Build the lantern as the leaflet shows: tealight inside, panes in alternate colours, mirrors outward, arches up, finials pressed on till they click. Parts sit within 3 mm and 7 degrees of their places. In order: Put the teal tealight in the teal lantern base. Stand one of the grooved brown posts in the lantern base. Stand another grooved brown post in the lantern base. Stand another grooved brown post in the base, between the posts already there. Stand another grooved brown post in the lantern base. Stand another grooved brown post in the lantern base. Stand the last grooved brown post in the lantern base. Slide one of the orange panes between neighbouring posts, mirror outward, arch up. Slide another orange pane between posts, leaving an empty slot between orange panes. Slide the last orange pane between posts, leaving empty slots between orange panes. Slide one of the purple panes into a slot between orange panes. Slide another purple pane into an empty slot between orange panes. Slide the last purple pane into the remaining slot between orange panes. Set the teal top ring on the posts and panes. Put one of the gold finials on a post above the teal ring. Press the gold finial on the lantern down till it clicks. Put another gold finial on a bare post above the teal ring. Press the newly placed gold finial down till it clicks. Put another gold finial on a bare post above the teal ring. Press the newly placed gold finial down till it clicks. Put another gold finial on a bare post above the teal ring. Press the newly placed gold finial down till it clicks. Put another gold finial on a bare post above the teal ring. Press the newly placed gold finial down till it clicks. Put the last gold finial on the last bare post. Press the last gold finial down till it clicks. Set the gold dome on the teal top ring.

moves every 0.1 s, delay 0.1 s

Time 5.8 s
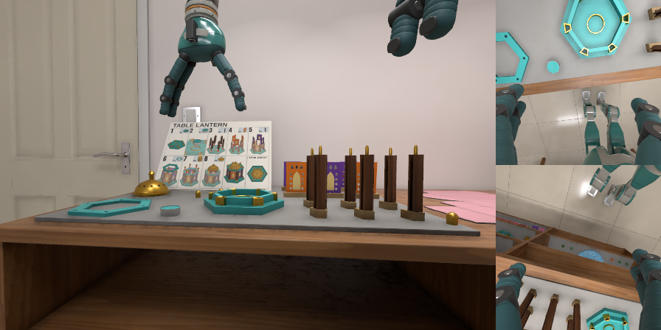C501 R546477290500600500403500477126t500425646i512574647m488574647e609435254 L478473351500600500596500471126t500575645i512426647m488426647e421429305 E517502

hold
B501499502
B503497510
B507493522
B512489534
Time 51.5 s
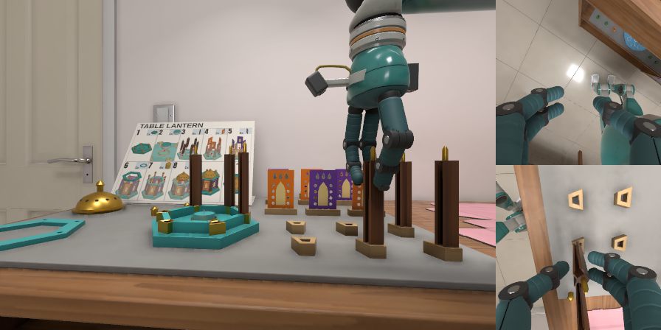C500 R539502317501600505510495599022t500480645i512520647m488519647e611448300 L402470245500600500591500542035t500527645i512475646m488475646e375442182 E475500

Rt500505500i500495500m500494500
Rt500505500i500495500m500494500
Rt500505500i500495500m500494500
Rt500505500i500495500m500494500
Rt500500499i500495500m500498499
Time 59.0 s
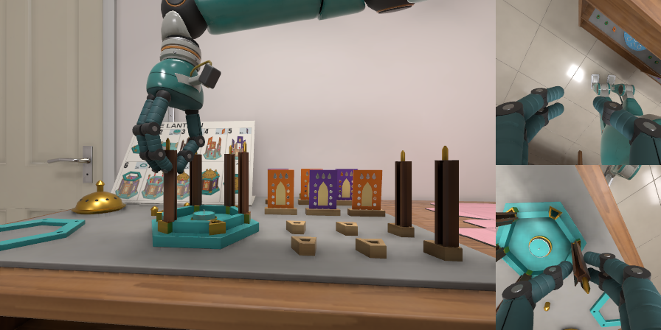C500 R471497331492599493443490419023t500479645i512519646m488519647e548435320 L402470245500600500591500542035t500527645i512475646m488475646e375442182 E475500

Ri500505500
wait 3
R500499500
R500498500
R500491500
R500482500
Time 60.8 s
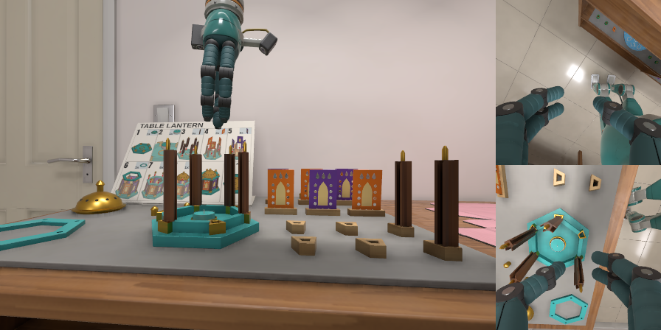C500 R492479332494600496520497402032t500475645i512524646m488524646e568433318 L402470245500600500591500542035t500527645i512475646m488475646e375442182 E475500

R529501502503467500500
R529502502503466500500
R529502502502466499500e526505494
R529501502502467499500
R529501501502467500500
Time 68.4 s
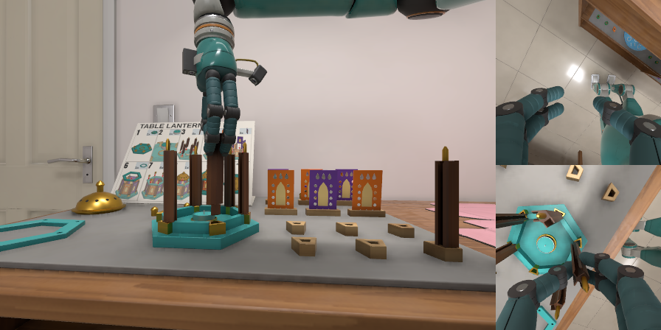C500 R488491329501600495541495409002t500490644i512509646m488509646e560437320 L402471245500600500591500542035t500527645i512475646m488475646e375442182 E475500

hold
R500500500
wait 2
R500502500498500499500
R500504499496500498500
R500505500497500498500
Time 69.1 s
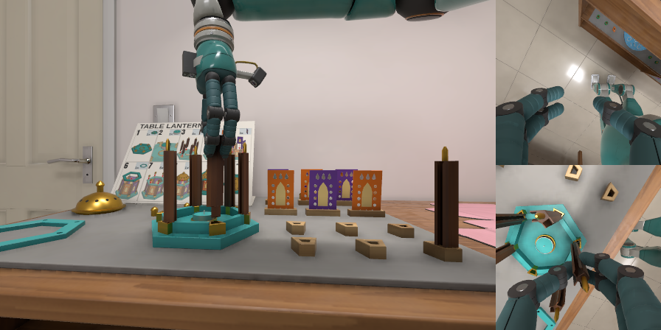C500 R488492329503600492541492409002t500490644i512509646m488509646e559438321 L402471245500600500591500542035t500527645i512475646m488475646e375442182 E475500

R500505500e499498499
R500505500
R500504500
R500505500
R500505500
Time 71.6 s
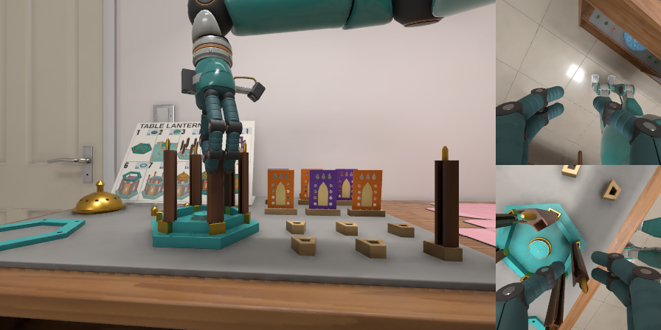C500 R488498329504600492541491409032t500475646i512524647m488524646e559439321 L402470245500600500591500542035t500527645i512475646m488475646e375442182 E475500

R500494500
R500485500
R501473500500499500500
R504460499499497500500
R511462498500489501500
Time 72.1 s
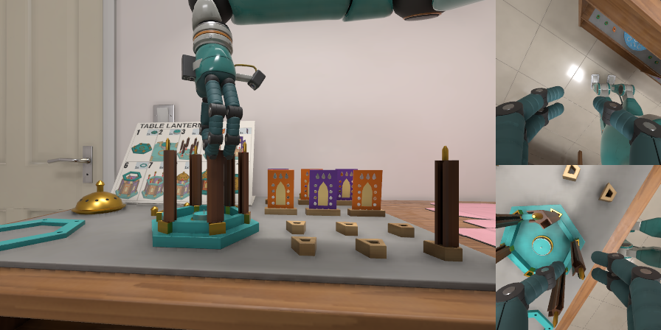C500 R488489329504600492542491410032t500475646i512524647m488524646e559435320 L402470245500600500591500542035t500527645i512475646m488475646e375442182 E475500

R523477496500477502500
R531491495500468502500
R533498494501466502500
R532501494501467502500e532503494
R532502494500467502500
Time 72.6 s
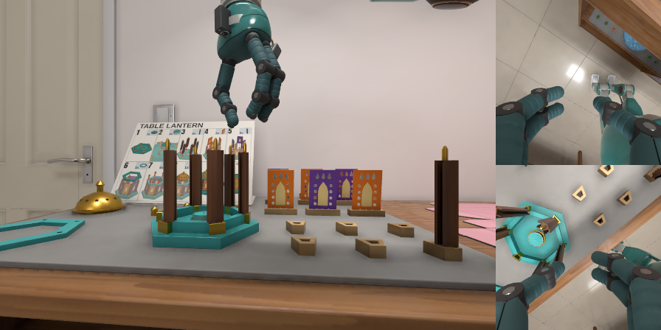C500 R502480326503600494580494440032t500475646i512524647m488524646e574436317 L402470245500600500591500542035t500527645i512475646m488475646e375442182 E475500

R532501494500466501500
R532502494501466501500
R533502494501466501500
R533502494500466501500
R532501494500466501500
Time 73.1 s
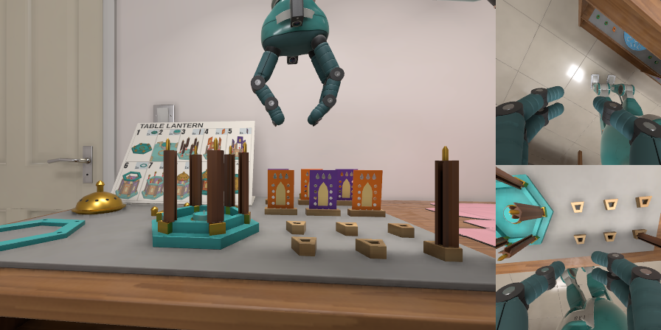C500 R520481323503600498600497500032t500475646i512524647m488524646e592440312 L402471245500600500591500542035t500527645i512475646m488475646e375442182 E475500

R532501494501466500500
R532502494501467500500
R532502494501467500500
R532501494501466499500
R532501495501466499500
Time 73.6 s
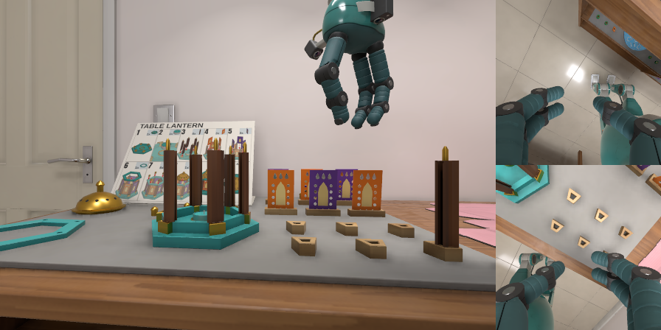C500 R538482319502600502580497560032t500475646i512524647m488524646e608444302 L402470245500600500591500542035t500527645i512475646m488475646e375442182 E475500

R532502494501466499500
R532502494501466499500
R531502494501467499500
R531503494501468499500
R524509496500476498500e516508477
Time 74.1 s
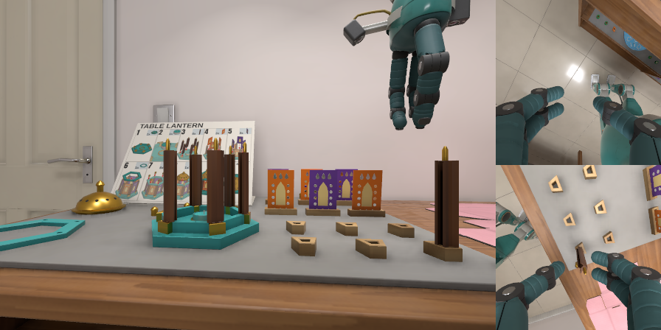C500 R555483316501600505528495596032t500475646i512524647m488524646e622447285 L402470245500600500591500542035t500527645i512475646m488475646e375442182 E475500

R513517498500487499500
R503516500500495500500
hold
R500502500
hold
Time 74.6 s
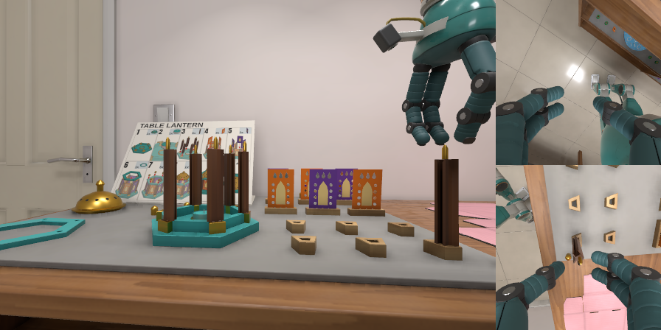C500 R560489316501600505511495599032t500475646i512524647m488524646e625449281 L402470245500600500591500542035t500527645i512475646m488475646e375442182 E475500

hold
R500506500500500499500t500501500i500499500
R500514500499499499500t500509497i500493498m500494498
R501520500t500504500i500496500m500497500
R501523500t500507498i500495499m500495499
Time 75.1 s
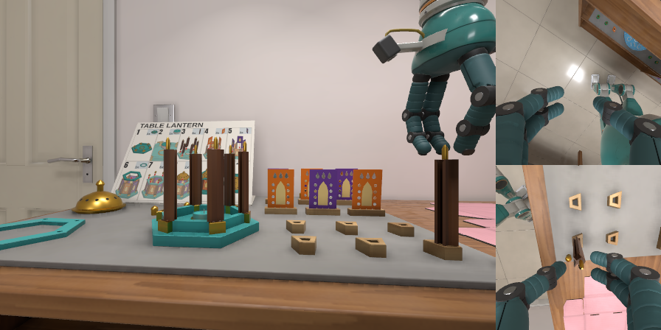C500 R560494315502600504510495599023t500480644i512520646m488521646e625449280 L402470245500600500591500542035t500527645i512475646m488475646e375442182 E475500

R500522500t500515494i500488496m500488496
R500517500t500501500i500499500m500499500
R500508500t500507498i500493498m500494499
Rt500491504i500506503m500505503
R500500500
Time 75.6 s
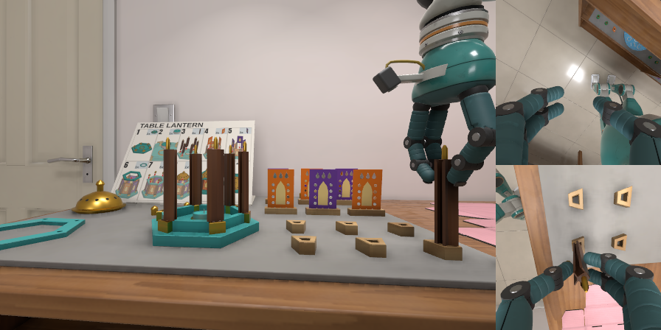C500 R560501315502600504510495599010t500487643i512514645m488515645e625449279 L402470245500600500591500542035t500527645i512475646m488475646e375442182 E475500

hold
Rt500502501i500497500m500497500
Ri500495500m500495500
hold
Rt500505500i500495500m500496500
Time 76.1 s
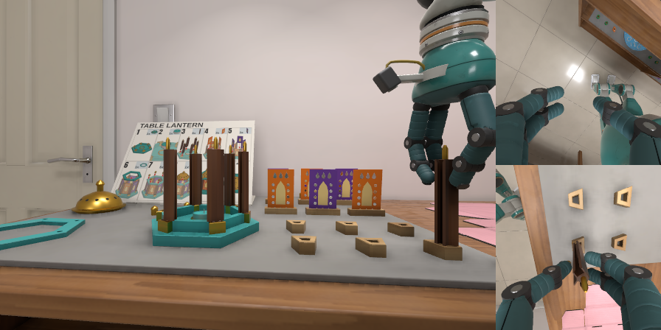C500 R560501315502600504510495599013t500484645i512514647m488514646e626449279 L402470245500600500591500542035t500527645i512475646m488475646e375442182 E475500

Rt500505500i500495500m500495500
Rt500505500i500495500m500495500
Rt500505500i500495500m500495500
Rt500505498i500496498m500496498
Rt500516492i500488494m500489494
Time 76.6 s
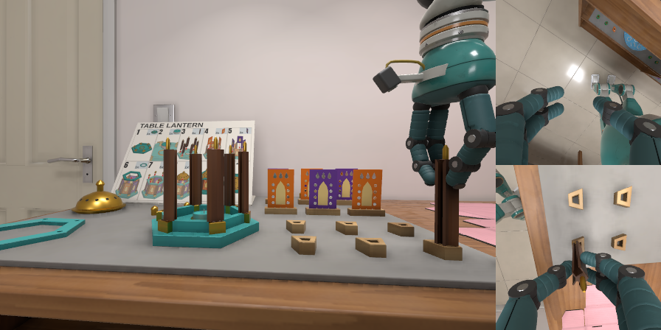C500 R560501315502600505510495599005t500488646i512510647m488510647e626449279 L402470245500600500591500542035t500527645i512475646m488475646e375442182 E475500

Rt500525485i500480490m500481490
R500499500t500527483i500478488m500479489
R500491500
R500481500
R500470499t500525485
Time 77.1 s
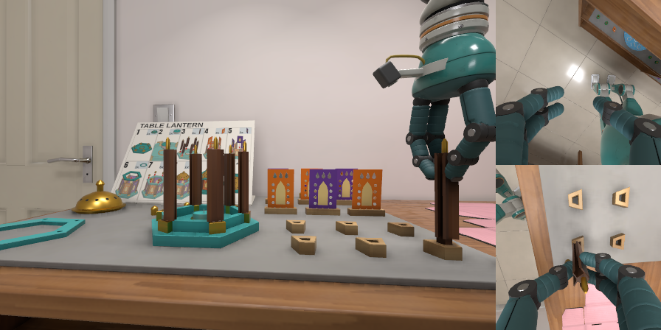C500 R560497315502600505510495599002t500491644i512509646m488510646e625449280 L402470245500600500591500542035t500527645i512475646m488475646e375442182 E475500

R498462500500502500500i500478489
R492459503500510501500
R485461505500520501500
R479471506500528501500
R477482507500532502500
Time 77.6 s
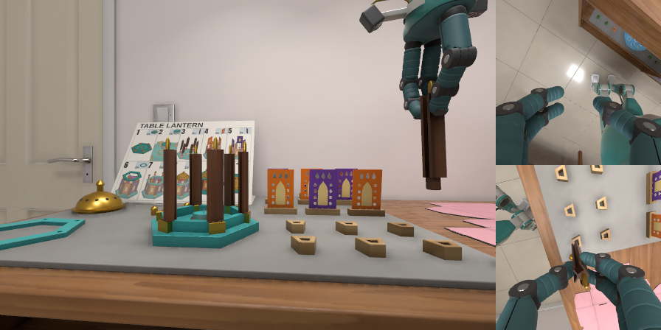C500 R555477317501600505536495593002t500491644i512509646m488510646e619446290 L402470245500600500591500542035t500527645i512475646m488475646e375442182 E475500

R476488508500534502500e481491522
R476491508500534502500
R476492507500533502500
R476494507500534502500
R476494508500534502500
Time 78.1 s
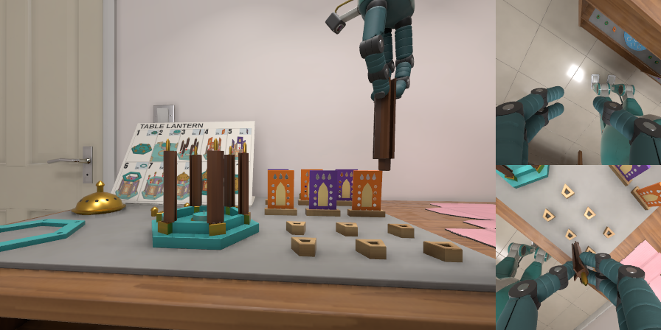C500 R542472321501600504585497553002t500491644i512509646m488510646e607443301 L402471245500600500591500542035t500527645i512475646m488475646e375442182 E475500

R477495508500533502500
R476496507500534502500e480491512
R476495507500534502500e480490510
R476494508500533502500e480491510
R476495508500534502500
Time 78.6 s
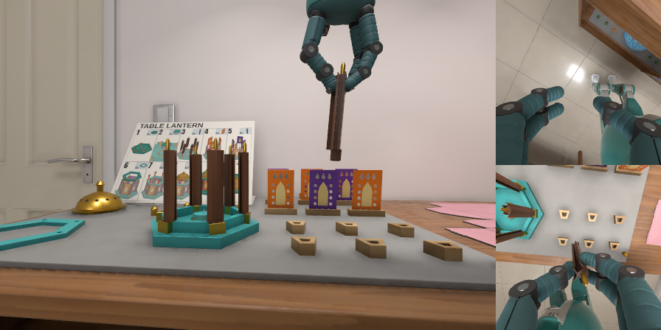C500 R528469326500600503600500492002t500491644i512509646m488510646e596438308 L402470245500600500591500542035t500527645i512475646m488475646e375442182 E475500

R476495508500534502500
R477496508500534502500
R477495507500533502500
R476495507499533502500
R476495507499533502500e478490504
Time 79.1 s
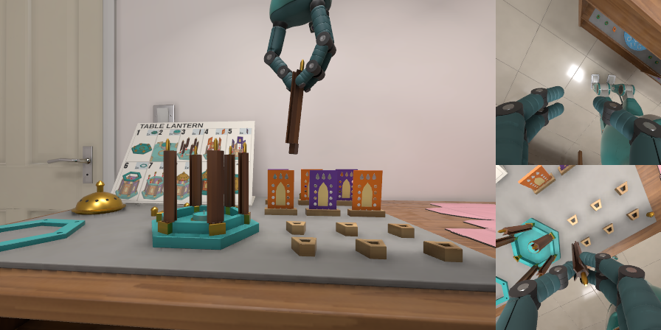C500 R515467330499600503575503434002t500491644i512509646m488510646e584435313 L402471245500600500591500542035t500527645i512475646m488475646e375442182 E475500

R478495507499531501500
R487496504500519501500
hold
hold
R501500500500500500500
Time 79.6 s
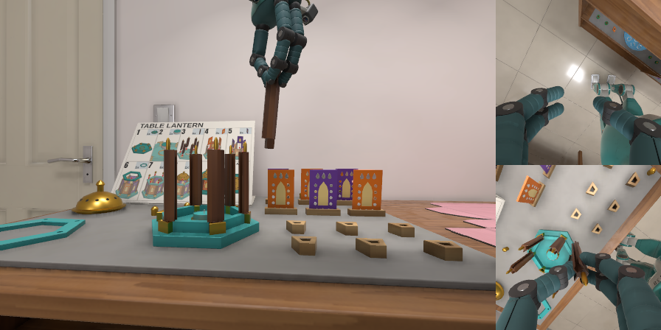C500 R509465332498600503552503415002t500491644i512509646m488510646e578432314 L402470245500600500591500542035t500527645i512475646m488475646e375442182 E475500

R498500501500503500500
R489498503500515501500
R481496506499527501500
R476495507499532501500
R476495508499533501500
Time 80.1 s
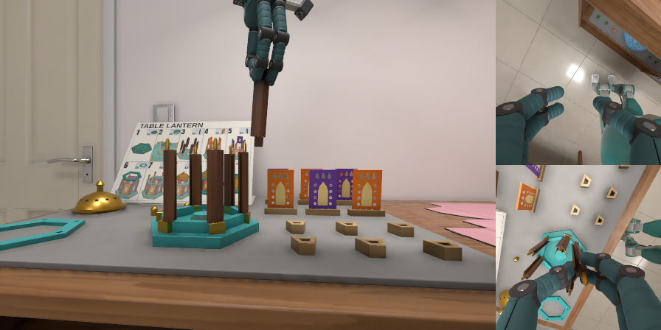C500 R502464334498600502520502402002t500491644i512509646m488510646e571430315 L402470245500600500591500542035t500527645i512475646m488475646e375442182 E475500

R476495507499534502500e477490499
R476495507499534502500t500524486i500477488m500478489
R476495507499533501500
R476497508499533501500
R477498508499533502500
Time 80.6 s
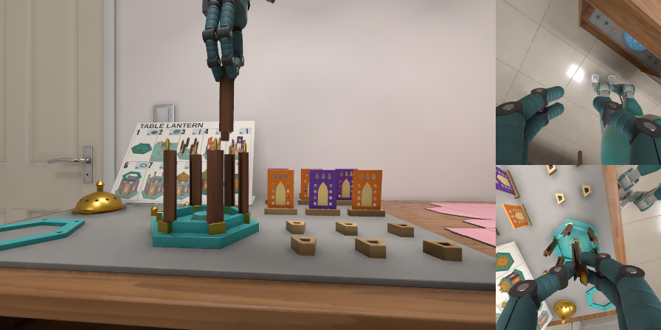C500 R489461338497600501458500409002t500491644i512509646m488509646e558426314 L402470245500600500591500542035t500527645i512475646m488475646e375442182 E475500

R477498507499534502500
R476498507499534501500
R476500507499533501500
R476502508498533501500
R477504508498534502500
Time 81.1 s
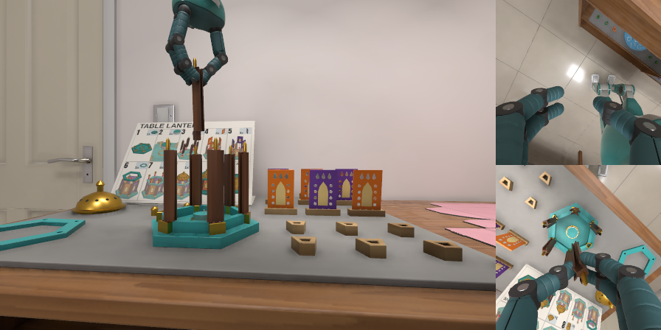C500 R476460342496600501412497452002t500491644i512509646m488509646e543425313 L402470245500600500591500542035t500527645i512475646m488475646e375442182 E475500

R477509508499534501500
R477514507499532501500
R480527506499527501500e485507500
R485540505499521501500
R492547502499512501500
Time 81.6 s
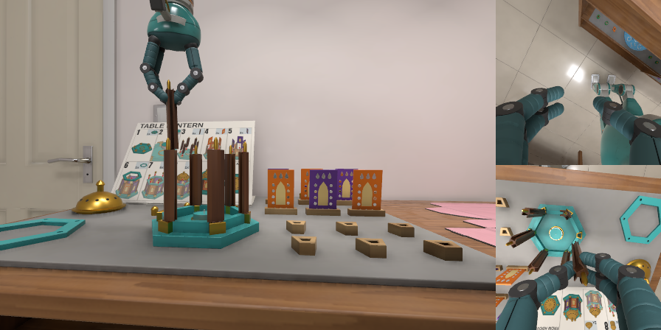C500 R465472346495600501400495505002t500491644i512509646m488509646e533428313 L402470245500600500591500542035t500527645i512475646m488475646e375442182 E475500

R498547501
R501538500
R500527500
R500515500
R500507500
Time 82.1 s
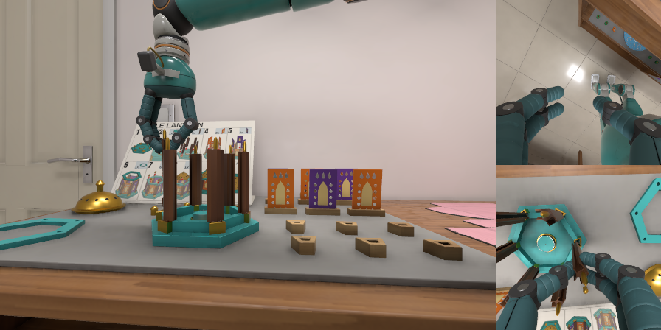C500 R464491346494600501401494509002t500491644i512509646m488509646e536434317 L402470245500600500591500542035t500527645i512475646m488475646e375442182 E475500

R500502500
hold
hold
hold
R500500501498501502500
R500501501
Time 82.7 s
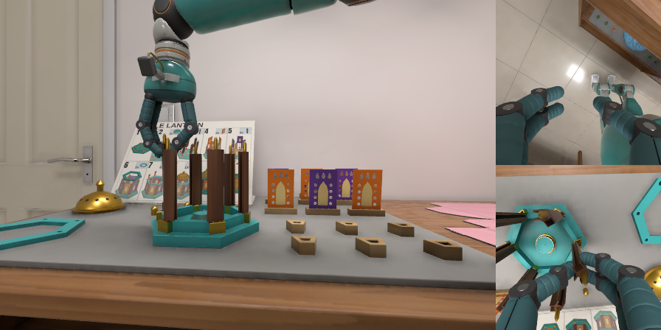C500 R464491346493600500401493509002t500491644i512509646m488509646e537435318 L402470245500600500591500542035t500527645i512475646m488475646e375442182 E475500

R500504500
R499505499
R500505500
R500505500
R500506500
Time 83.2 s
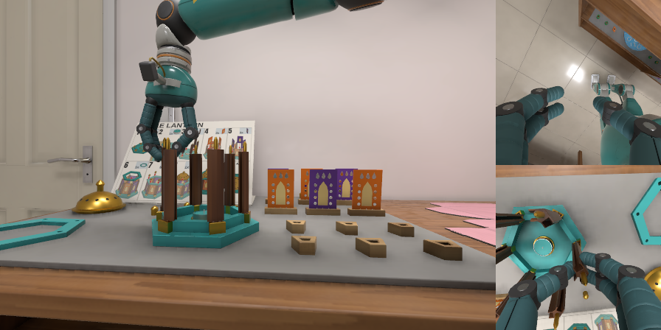C500 R464494346492600499401492510002t500491644i512509646m488509646e537436318 L402470245500600500591500542035t500527645i512475646m488475646e375442182 E475500

R500506500
R500505500
R500504500
R500504500499500500500
hold
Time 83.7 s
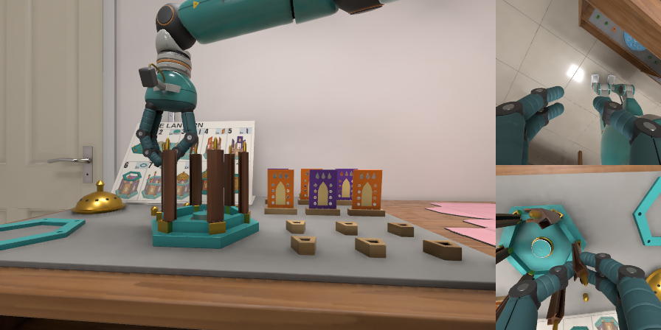C500 R464495346492600499401492510001t500491644i512509646m488509646e537437319 L402470245500600500591500542035t500527645i512475646m488475646e375442182 E475500

hold
R500500500500500500500
Rt500523487i500476487
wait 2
Rt500520489i500480489m500481491
R500502500t500509496i500491496m500492497
R500503500t500499500i500501500m500501500
Rt500498500i500502500m500502500
Rt500497500i500503500m500503500
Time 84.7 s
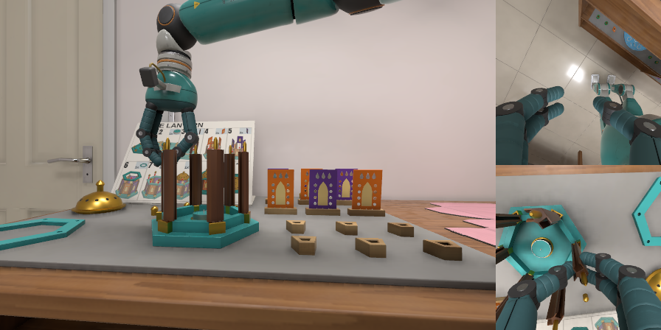C500 R464495346492600499401492510005t500489644i512511646m488511646e537437319 L402470245500600500591500542035t500527645i512475646m488475646e375442182 E475500

Rt500497500i500503500m500503500
Rt500492500i500509500m500508500
Ri500507500
Rt500494501
hold
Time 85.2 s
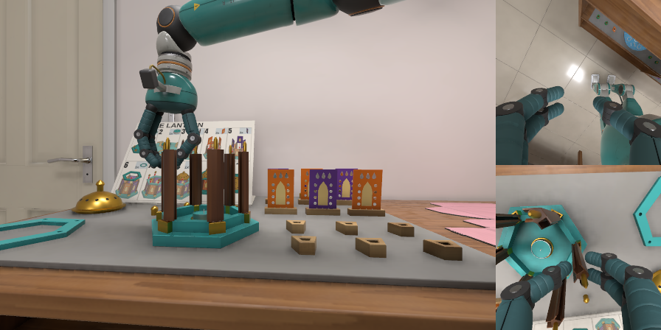C500 R464496346492600499401492510020t500481645i512518646m488518646e537437319 L402470245500600500591500542035t500527645i512475646m488475646e375442182 E475500

Ri500501500
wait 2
R500499500
hold
R500492500
R500484500
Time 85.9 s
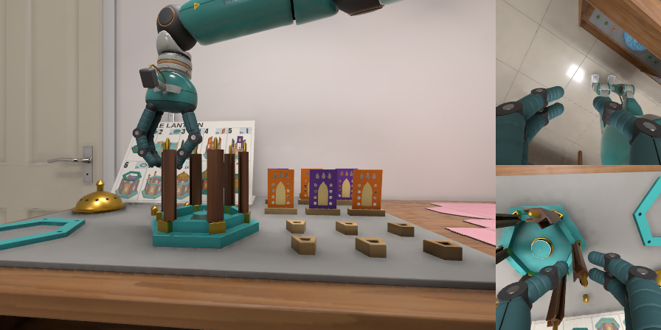C500 R464494346492600499401492510024t500479646i512520646m488520646e537436318 L402470245500600500591500542035t500527645i512475646m488475646e375442182 E475500

R502471501500499500500
R504461502500496500500
R515466508501487499500
R529479515503476498500
R538491519503470498500
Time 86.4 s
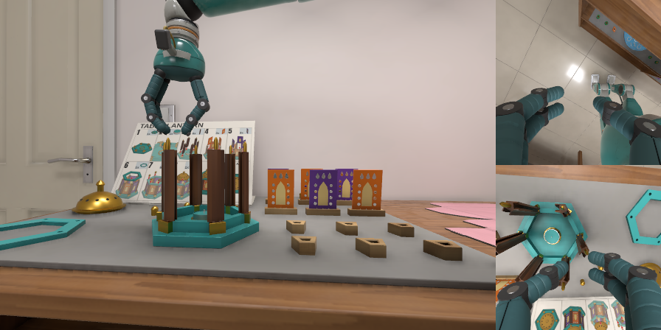C500 R471479350493600499401493490024t500479646i512520646m488520646e540432317 L402470245500600500591500542035t500527645i512475646m488475646e375442182 E475500

R539499520502469498500
R538502520502469498500
R537502519502468498500
R538502519502468497500
R538502519502469498500
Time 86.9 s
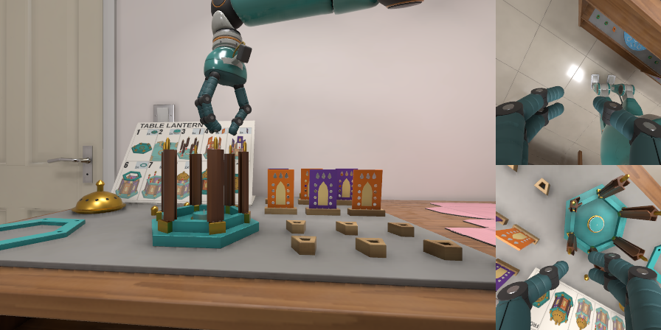C500 R492479361497600500424498435024t500479646i512520646m488520646e554435320 L402470245500600500591500542035t500527645i512475646m488475646e375442182 E475500

R537502519502469498500
R538502520501468497500
R538504520501468497500
R537508519501469498500
R530519515501474498500e518506500
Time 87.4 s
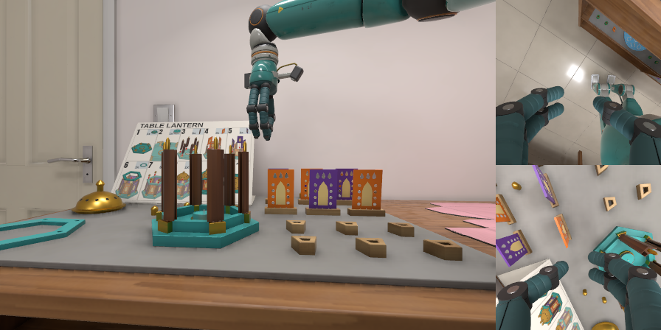C500 R513481371500600501473501404024t500479646i512520646m488520646e566439321 L402470245500600500591500542035t500527645i512475646m488475646e375442182 E475500

R521531511500482498500e515510501
R510531505500491499500
R503526502
R500515500
hold
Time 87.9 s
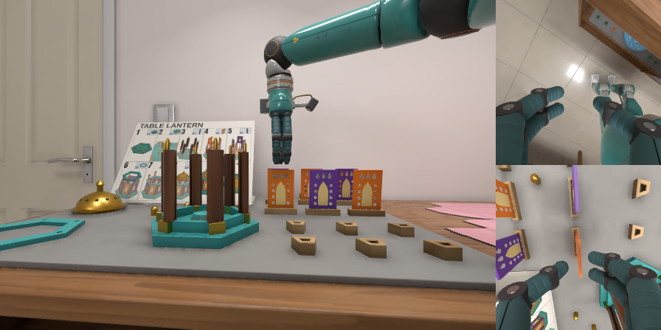C500 R518495374501600502490502401024t500479646i512520646m488520646e571444322 L402470245500600500591500542035t500527645i512475646m488475646e375442182 E475500

hold
R499507499501500500500t500503500i500498500m500498500
R499513499502500500500t500503499
R500516500t500511496i500492498m500493498
R500514500t500503499i500498500m500499500
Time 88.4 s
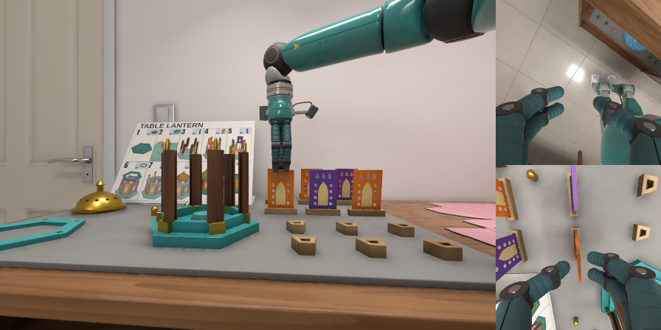C500 R518499374501600504490504401017t500483644i512517646m488518646e572445322 L402470245500600500591500542035t500527645i512475646m488475646e375442182 E475500

R499509500t500508497i500494498m500494498
Rt500495502i500502501m500501501
hold
hold
Rt500502501i500496501m500497501
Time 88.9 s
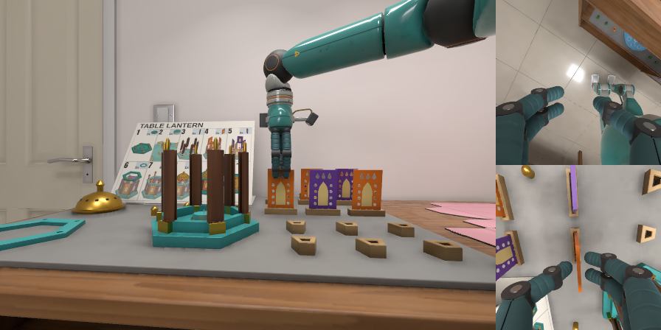C500 R518502374501600504490504401017t500482645i512516646m488516646e573446322 L402470245500600500591500542035t500527645i512475646m488475646e375442182 E475500

hold
Rt500504500i500495500m500496500
Rt500505500i500494500m500495500
Ri500494500m500495500
Rt500504500i500494500m500495500
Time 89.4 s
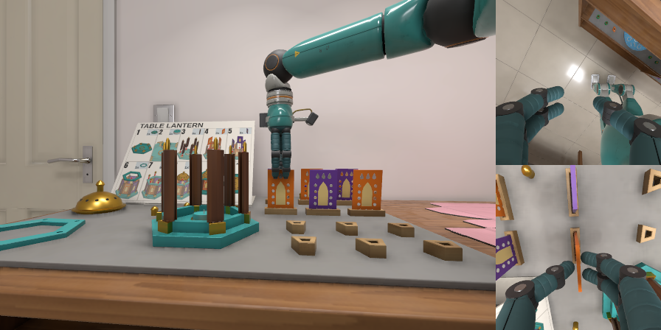C500 R518502374501600504490504401005t500488645i512509647m488511647e572446322 L402470245500600500591500542035t500527645i512475646m488475646e375442182 E475500

Rt500505500i500495499m500495500
Rt500501500i500498499m500499500
Rt500509496i500492496m500493497
Rt500518490i500484492m500486493
Rt500525485i500479489m500481490
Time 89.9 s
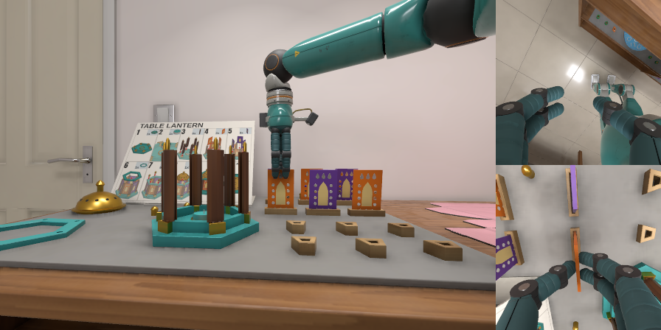C500 R518502374501600504490504401000t500491645i512506646m488507646e572446322 L402470245500600500591500542035t500527645i512475646m488475646e375442182 E475500

hold
R500495500m500481490
R500487500
R500477500
R500469500
R499461499
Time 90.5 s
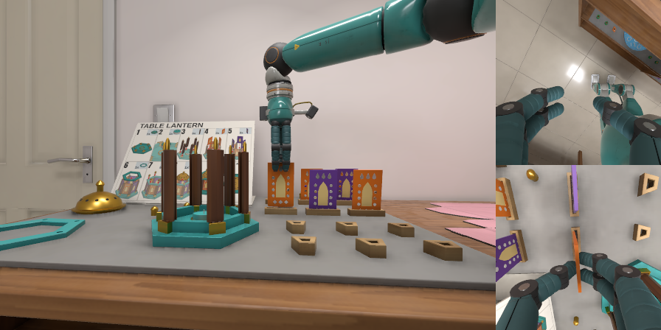C500 R518494374501600504490504401000t500492644i512506646m488507646e571443321 L402470245500600500591500542035t500527645i512475646m488475646e375442182 E475500

R498454497
R492453491
R484459482499500500500
R478467475
R473473470498500500500e486483493
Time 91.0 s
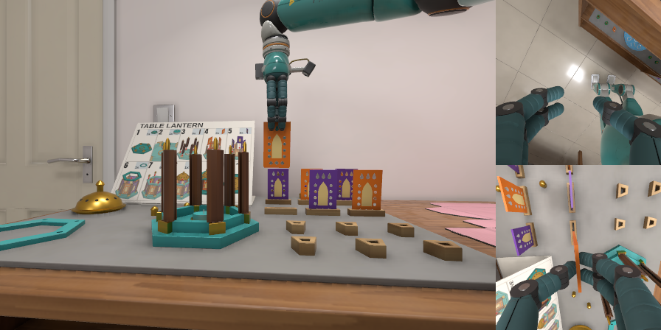C500 R513471368501600503490503401000t500492644i512506646m488507646e565434319 L402470245500600500591500542035t500527645i512475646m488475646e375442182 E475500

R470478466
R468483464498500500500
R467485464497500501500
R468486465497500501500
R469487464497500500500
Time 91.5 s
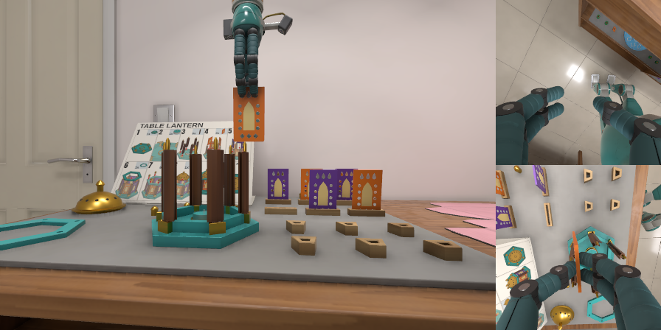C500 R496461349500600499490499401000t500492644i512506646m488507646e556427315 L402470245500600500591500542035t500527645i512475646m488475646e375442182 E475500

R468487463
R469491465498500501500
R471497467497500501500
R479506477e489498497
R491515490e499501501
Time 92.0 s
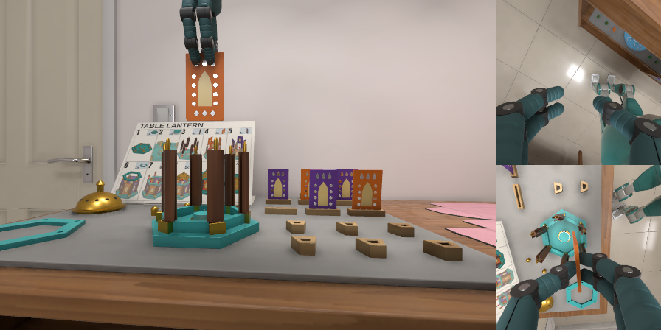C500 R480456330500600495490495401000t500492644i512506646m488507646e547424313 L402470245500600500591500542035t500527645i512475646m488475646e375442182 E475500

R499516498
R501510501
R500504501
R500501500
hold
